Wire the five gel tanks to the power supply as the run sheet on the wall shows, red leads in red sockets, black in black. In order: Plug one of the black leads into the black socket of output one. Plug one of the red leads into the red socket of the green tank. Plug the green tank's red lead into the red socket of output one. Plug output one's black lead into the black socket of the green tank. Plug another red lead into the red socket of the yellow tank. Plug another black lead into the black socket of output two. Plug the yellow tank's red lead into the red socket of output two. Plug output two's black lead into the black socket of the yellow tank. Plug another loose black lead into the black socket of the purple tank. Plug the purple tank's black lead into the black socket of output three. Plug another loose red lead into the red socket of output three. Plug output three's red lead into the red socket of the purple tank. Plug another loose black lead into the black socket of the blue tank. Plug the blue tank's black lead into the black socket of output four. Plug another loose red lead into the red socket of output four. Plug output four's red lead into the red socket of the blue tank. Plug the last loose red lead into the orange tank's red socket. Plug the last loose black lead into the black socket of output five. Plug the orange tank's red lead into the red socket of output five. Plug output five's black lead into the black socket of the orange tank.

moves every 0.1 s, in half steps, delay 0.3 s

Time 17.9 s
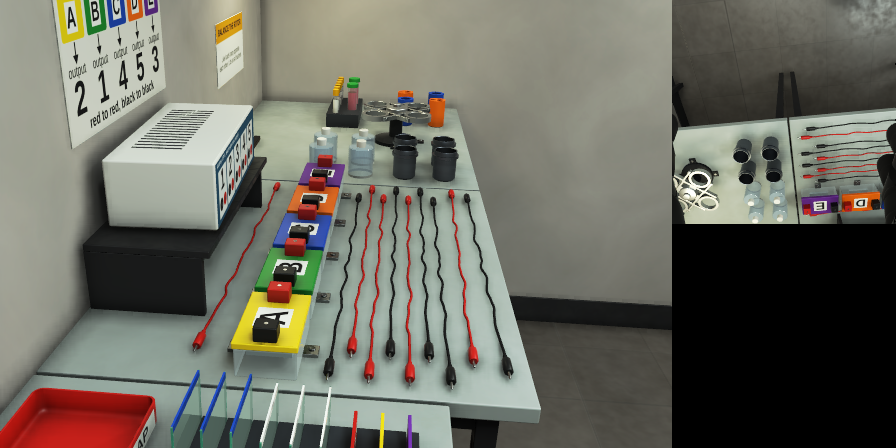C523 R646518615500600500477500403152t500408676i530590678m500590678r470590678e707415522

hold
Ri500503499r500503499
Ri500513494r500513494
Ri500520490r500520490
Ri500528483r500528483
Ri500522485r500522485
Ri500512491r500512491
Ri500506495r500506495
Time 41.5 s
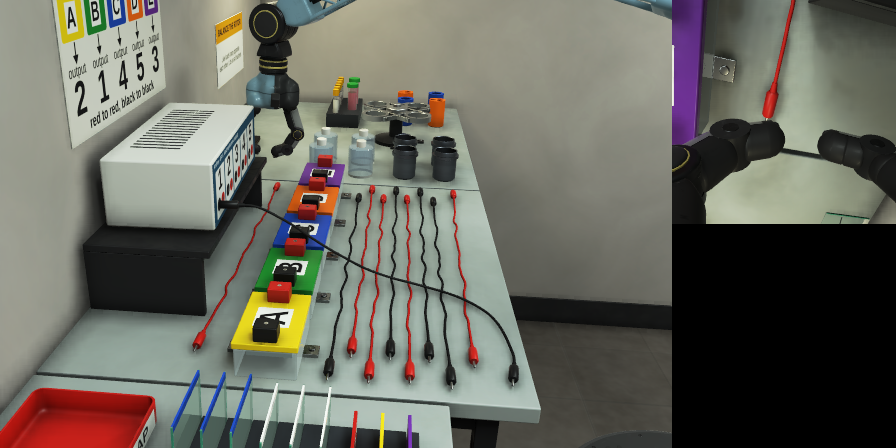C523 R466618614496600500401496490019t500491664i530625657m500533660r470625657e568502576

Rt500500502
R500500500500502500500
R502502501500514500500e503502507
R503502502498528499500
R507504504498546499500
R507506504498562499500
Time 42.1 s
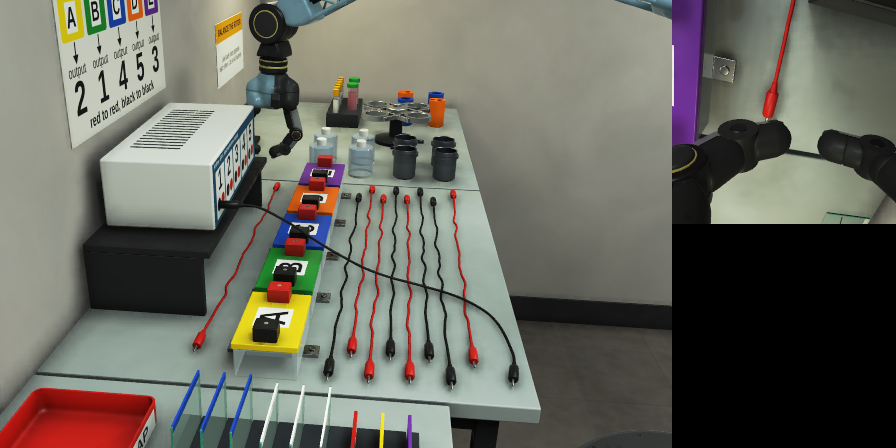C523 R466618614496600500401496490018t500493666i530625657m500533660r470625657e568502576

R507508504497572498500
R509510505497574498500
R509512505498574499500
R510510503499574497500
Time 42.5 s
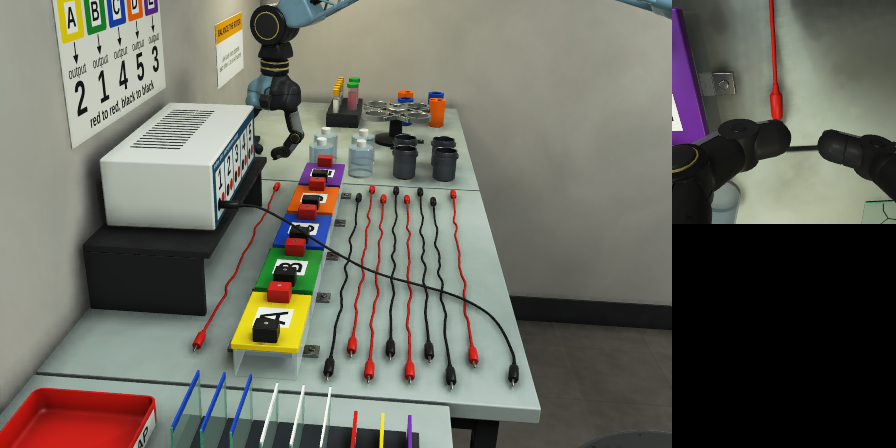C523 R468619615497600500405498530018t500492666i530625657m500533660r470625657e567502575

R510510506498574496500
R512516507498574496500
R513522506499572497500
R515532502499566497500
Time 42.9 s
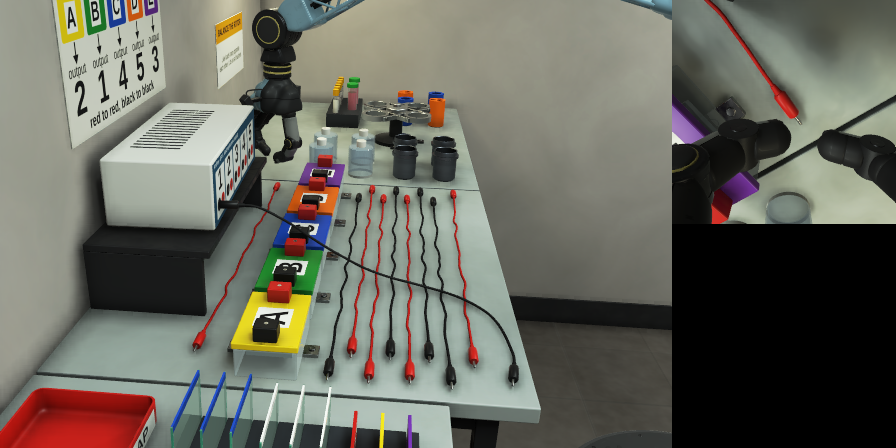C523 R469621616499600499431500572018t500492666i530625657m500533660r470625657e566502573

R515548502500540500500
R513560501500514500500
R510552499
R503536499
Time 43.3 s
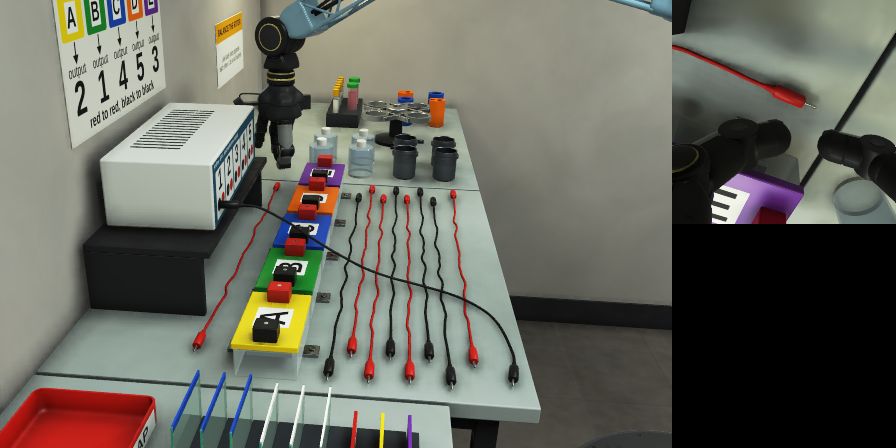C523 R472626617500600498478502597018t500493666i530625657m500533660r470625657e564504571

R497520501
R490506501
R485500502t500500499
R479500504
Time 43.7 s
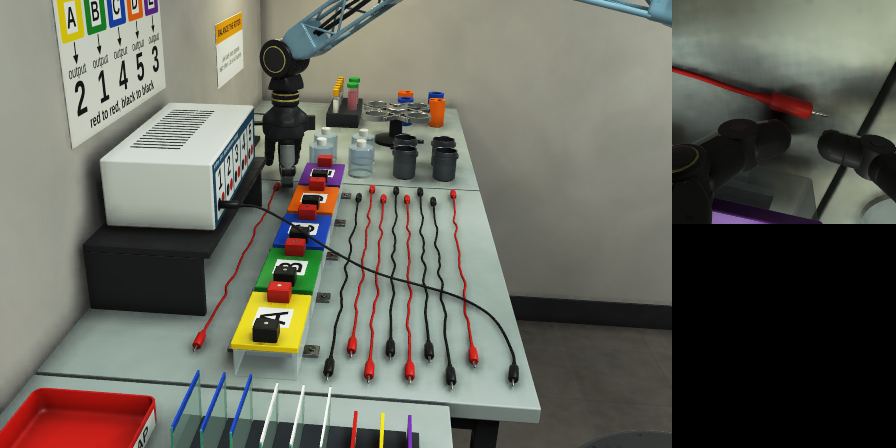C523 R474637617500600498484502599018t500493666i530625657m500533660r470625657e563510571

R476500504
R476498504t500500501
R482500503
R485498502
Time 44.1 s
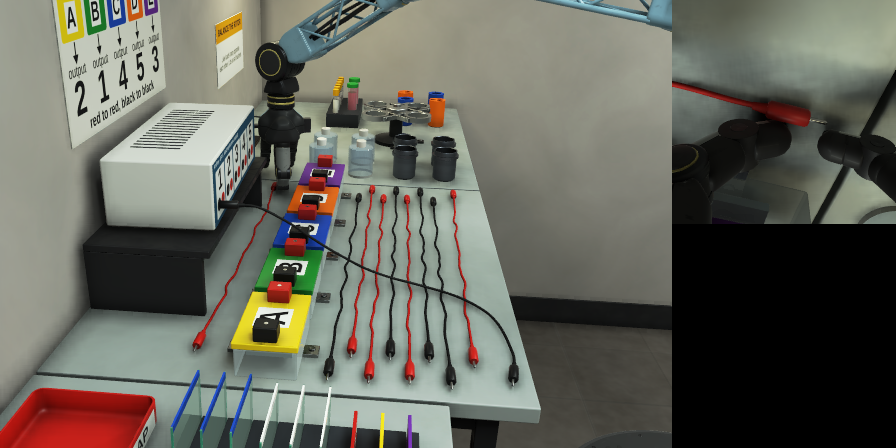C523 R471638618500600498484502599017t500493666i530625657m500533660r470625657e562515571

R495492501t500500501
R500486500
R502488501
hold
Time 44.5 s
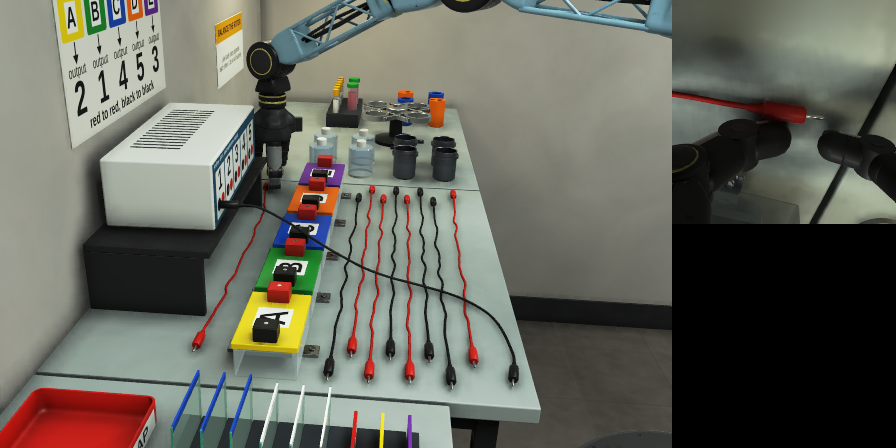C523 R467637618500600498484502599017t500493667i530625657m500533660r470625657e561521571

hold
hold
hold
hold
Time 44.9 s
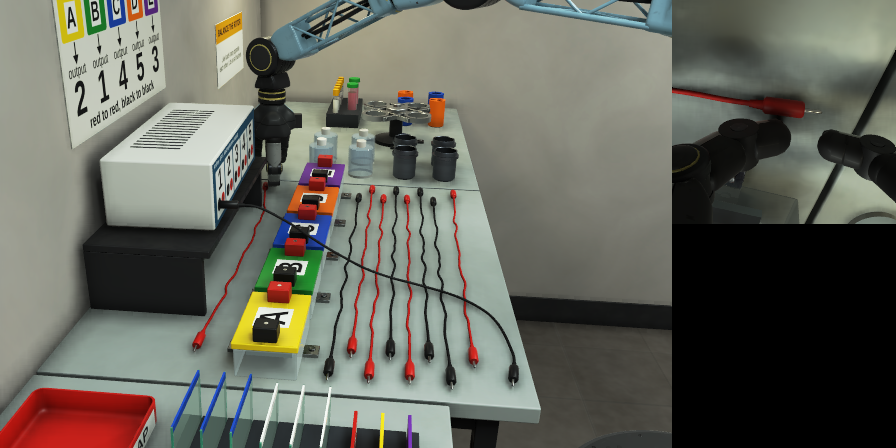C523 R467635618500600498484502599018t500492667i530625657m500533660r470625657e561520571

R498486499500486500500t500492494m500485500
R497472498502472501500t500487491
R494468499502454501500
R493474496502436501500
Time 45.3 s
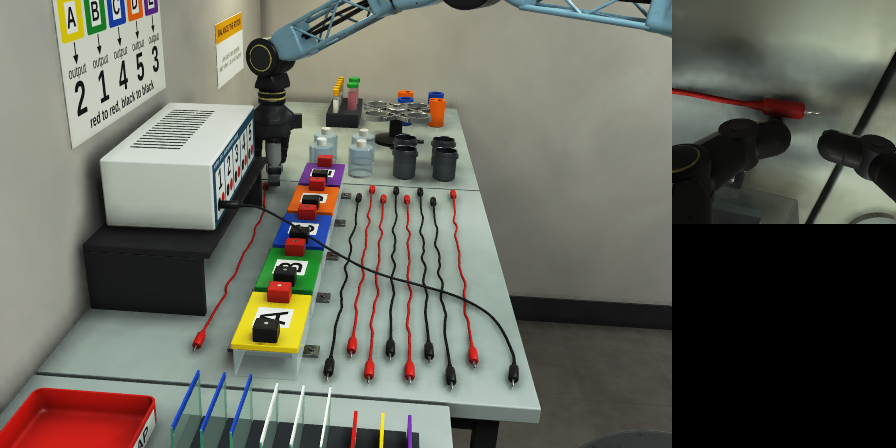C523 R467635618500600498484502599018t500492667i530625657m500533660r470625657e561520571

R493484496503426502500
R493490496503422502500
R494494494503422499500
R491498495503422499500
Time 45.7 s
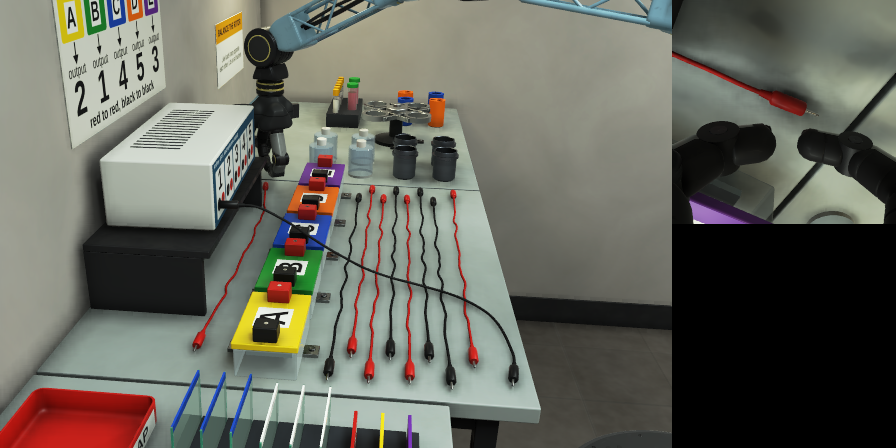C523 R465630618500600499452500588015t500481659i530625657m500519660r470625657e562516571

R493500496504424500500
R495502497504428500500
R496502495503438499500
R496502495503450499500
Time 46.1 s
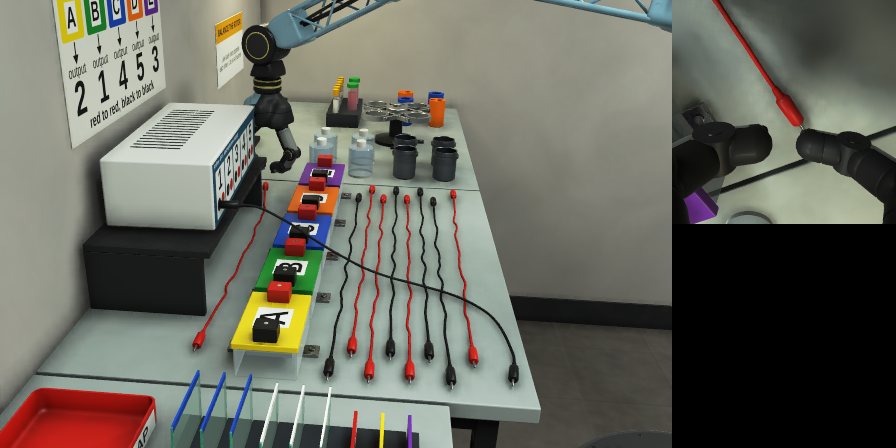C523 R464628617499600501411498545016t500480658i530625657m500518660r470625657e562515572

R498502496503462499500
R498500499503474499500
R498500499500486500500
hold
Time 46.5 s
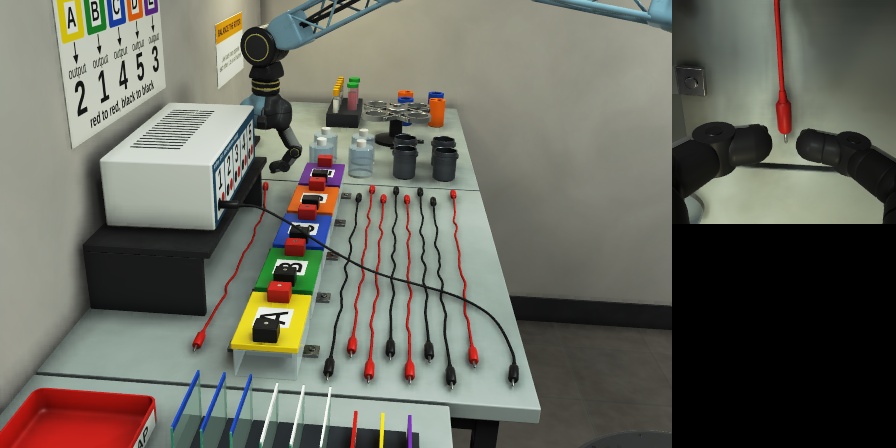C523 R463629616498600503400498499016t500480658i530625657m500518660r470625657e563515573

hold
R502510492499502502500
R503522483500502504500
R503534483
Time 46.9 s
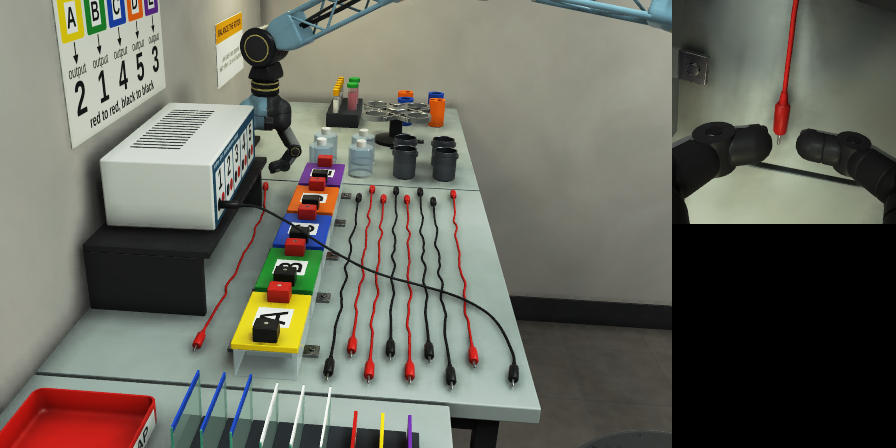C523 R462629616498600503401498486016t500480658i530625657m500518660r470625657e563515573

R503540488501500503500
R501538494
R501526498
R500514500
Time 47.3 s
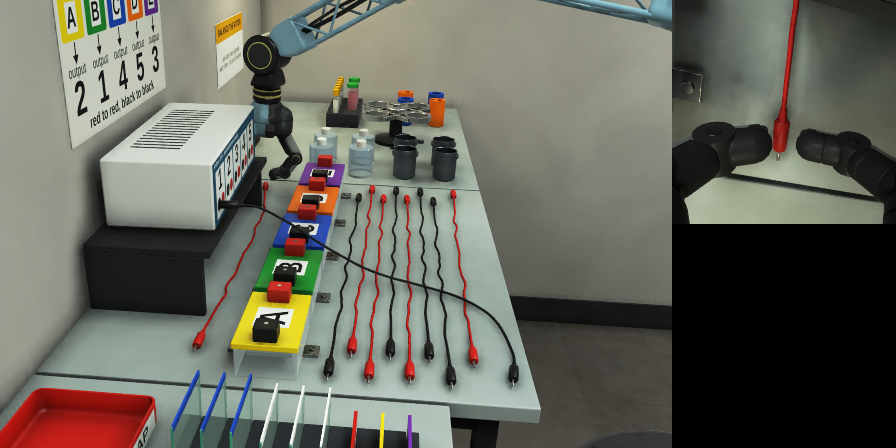C523 R463633613496600503401496487016t500480658i530625657m500518660r470625657e563514573

hold
hold
R500502500500502500500t500501500m500498500
R499504502500504500500t500504500m500495500
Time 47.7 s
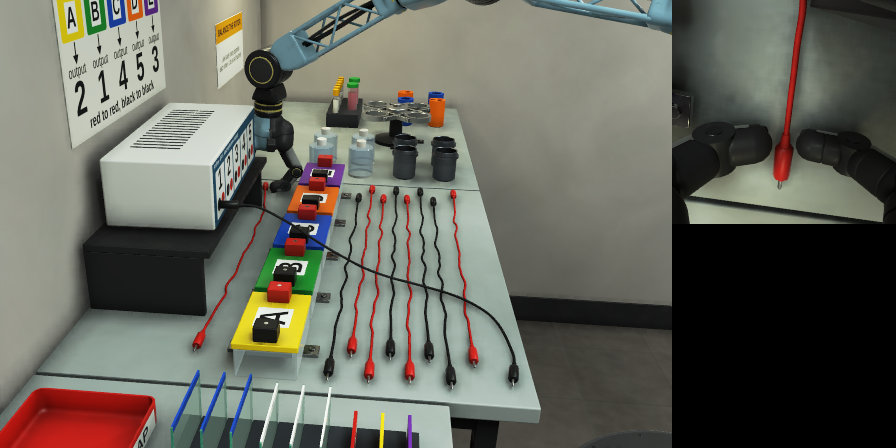C523 R463639612495600503401496487015t500480658i530625657m500518660r470625657e563517573

R499504502500504500500
Rt500504500m500495500
R500504500t500503500m500495500
Rt500498500m500499500
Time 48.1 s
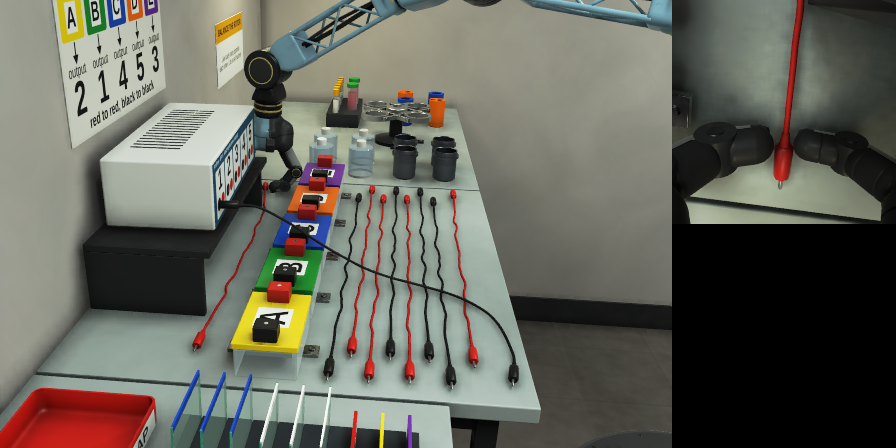C523 R463640613495600503401496489009t500482658i530625657m500515660r470625657e562518573

Rt500505497i500497503m500489494r500497503
Rt500512493i500493506m500479486r500493506
Rt500517489i500493506m500473480r500493506
Rt500515492i500492506m500479486r500492506
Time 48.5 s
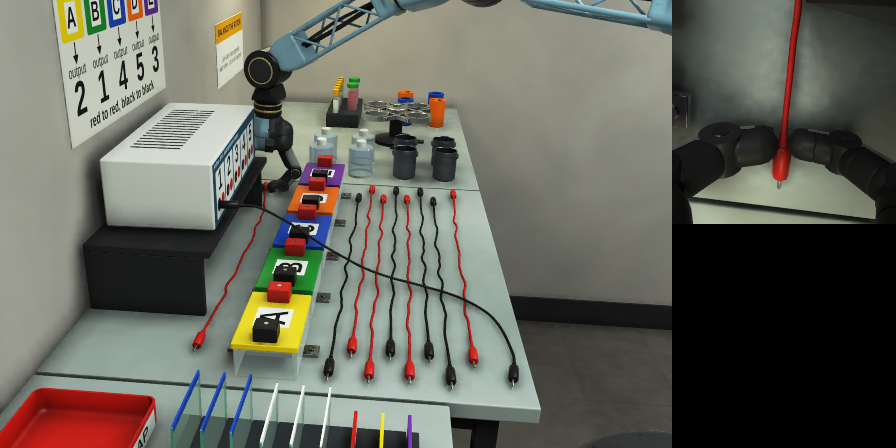C523 R463640613495600504401496489006t500483657i530625657m500513660r470625657e562518573

Ri500507494m500479486r500507494
Ri500510491
Ri500512489
Ri500504496
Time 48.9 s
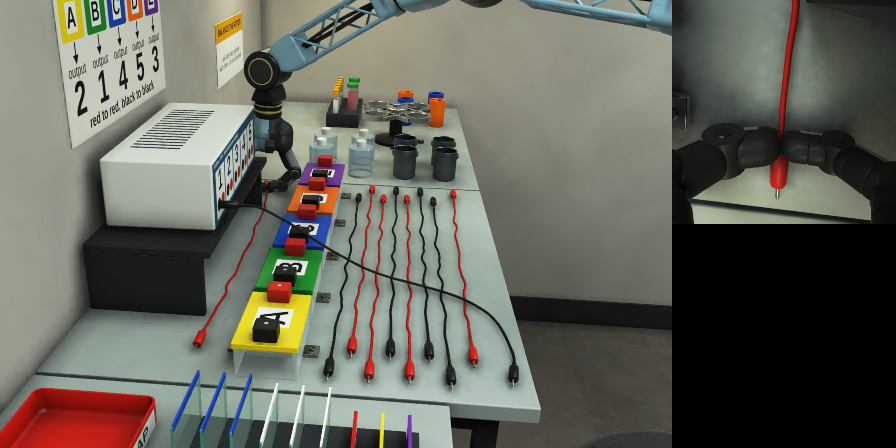C523 R463640613495600503401496489000t500486656i530617663m500508657r470617663e562518573

Ri500502498
hold
Ri500501499
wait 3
R503478499
R505452499e512458507
R511416497499504502500
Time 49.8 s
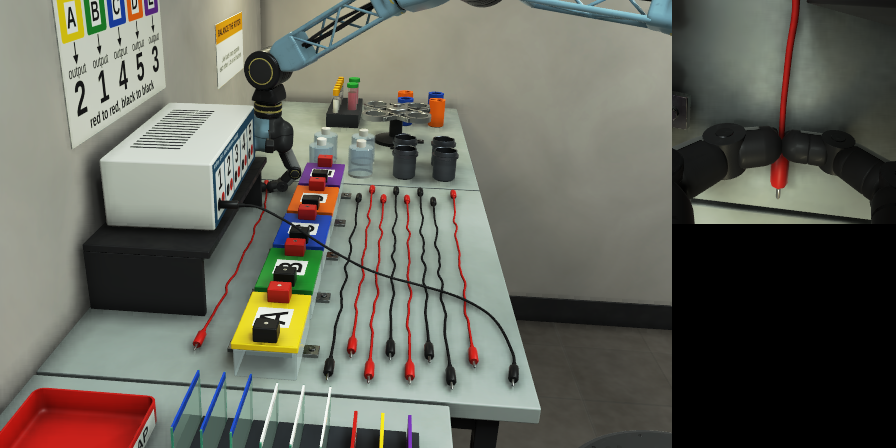C523 R463640613495600503401496489000t500486656i530626656m500508658r470626656e562518573

R523400493498510503500
R536396487500518504500e543382510
R546406481498524503500e548384501
R552420475496528507500
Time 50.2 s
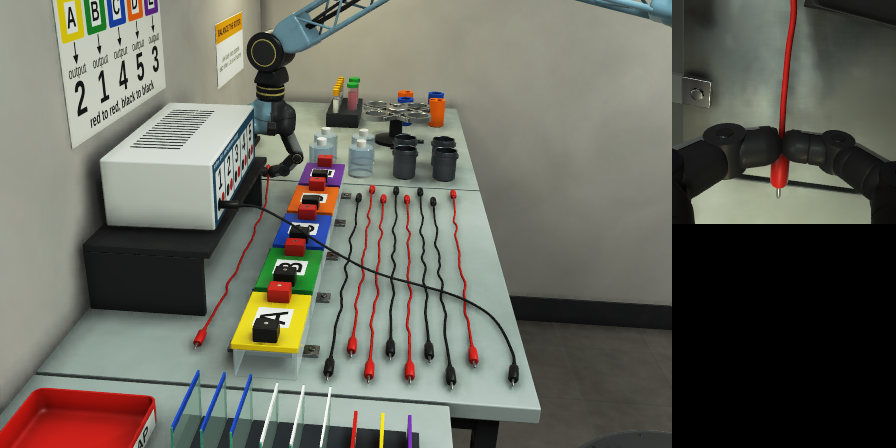C523 R465625612494600503400494493000t500487656i530626656m500508658r470626656e567502574

R557436471497532510500
R564446468498534511500
R560454459500536516500
R555462447501538522500
